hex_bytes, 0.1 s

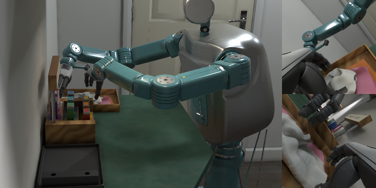R -315 583 1660, -22 92 -33, 2 -33 -94, 62, tips 15 8 125, 21 85 125, 4 85 125. L -176 547 1636, -16 93 34, 43 37 -82, 66, tips 15 -6 124, 21 -87 126, 4 -87 125. Base. Camera 1416, 1 32 95, 100 -4 0

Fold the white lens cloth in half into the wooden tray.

80080080080080080057E8008008008008008008008008007FC7F880581081C82F4F0800800800800800800800800800800800800
